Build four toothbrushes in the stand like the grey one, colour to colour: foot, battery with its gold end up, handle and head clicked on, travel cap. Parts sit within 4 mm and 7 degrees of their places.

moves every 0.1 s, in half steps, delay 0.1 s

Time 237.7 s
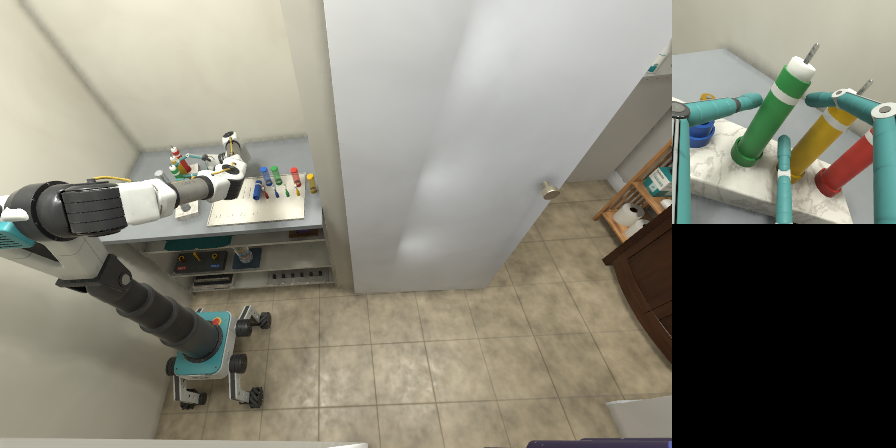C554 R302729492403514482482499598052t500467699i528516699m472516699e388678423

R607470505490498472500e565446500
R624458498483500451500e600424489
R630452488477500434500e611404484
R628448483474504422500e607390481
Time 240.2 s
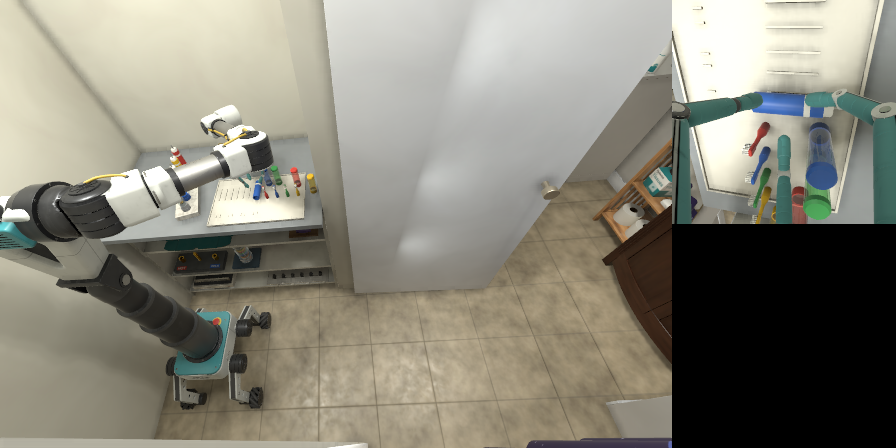C554 R383738480501598483547515587052t500468699i528516699m472516699e423643414

R496556502
R497550499
R499538498
R498522496
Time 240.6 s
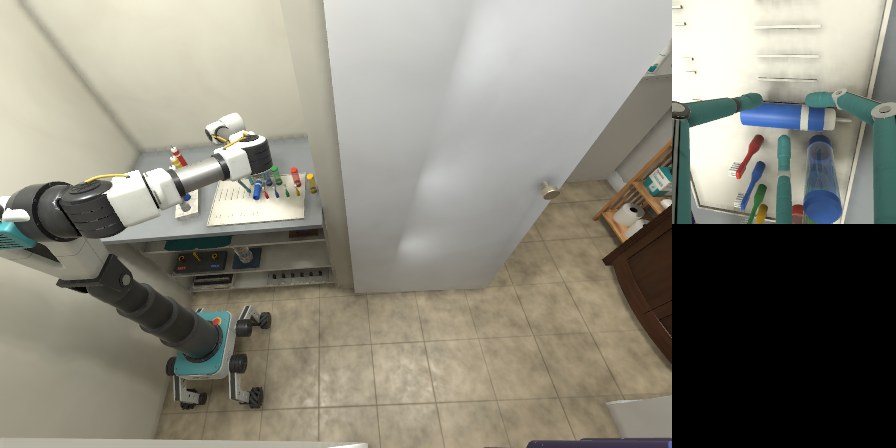C554 R383747481500598483548515586052t500468699i528516699m472516699e421646414

hold
hold
hold
Rt500510500i491495500m511494500
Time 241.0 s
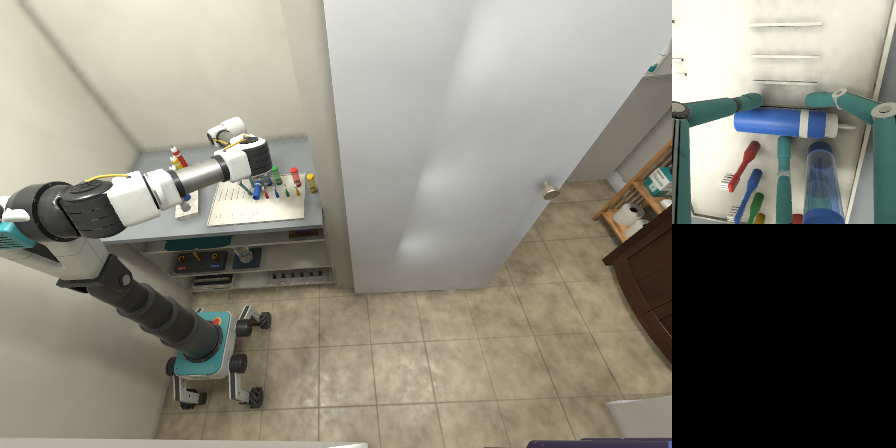C554 R383749480500599483548515586052t500468699i528516699m472516699e421647414

Rm513493500
Rm511493500
Rt500503500m516490498
Rt500505500i495498500m518489497
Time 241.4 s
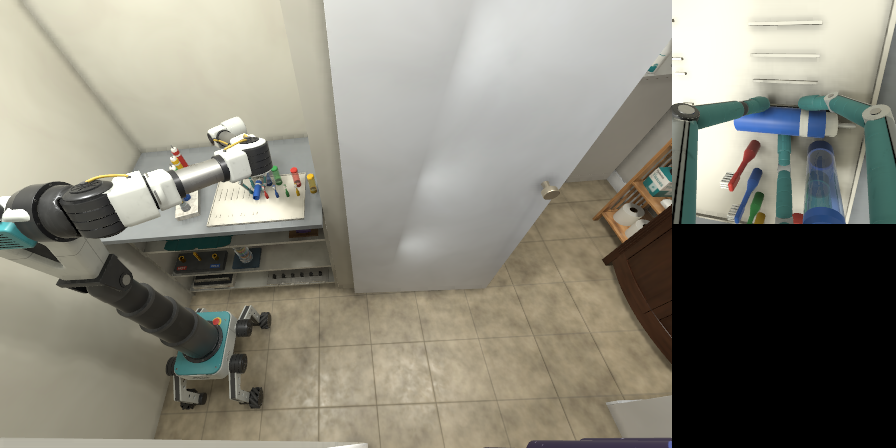C554 R383749480500599483548515586037t500476700i522512700m478513701e421647414

Rt500507500i493498500
Rt500509499i491498499
Rt500511498i489498498
Rt500512497i488499496
Rt500512496i487499495
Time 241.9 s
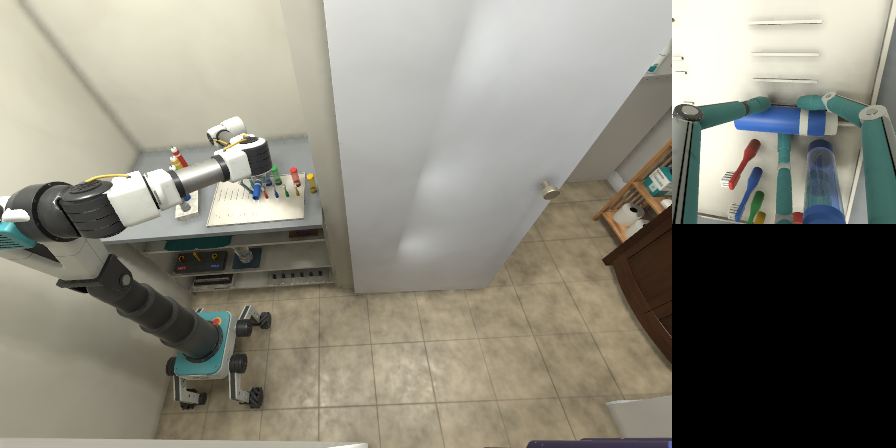C554 R383749480500599483548515586034t500477701i520511701m478513702e421647414

hold
hold
hold
R497472499501498502500e507484497
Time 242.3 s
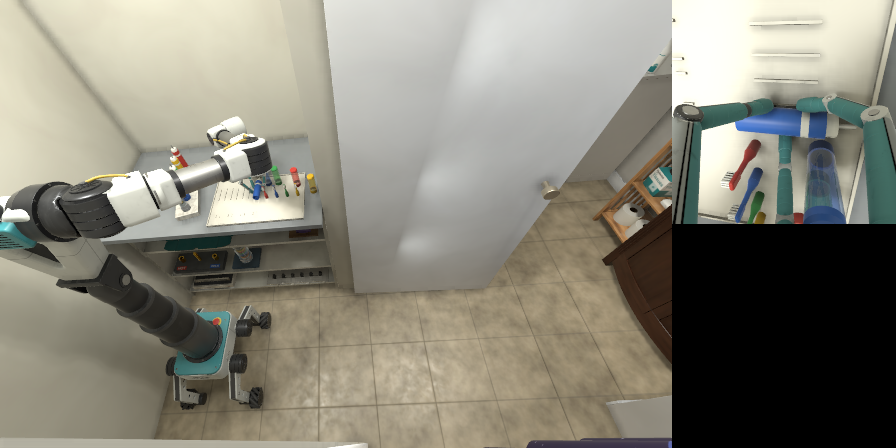C554 R382749480500599483548515586032t500480699i518511699m478515703e421647414

R495444498502492505500e516472491
R485414496508476518500e533460475
R474400490512458532500
R463396486515444544500
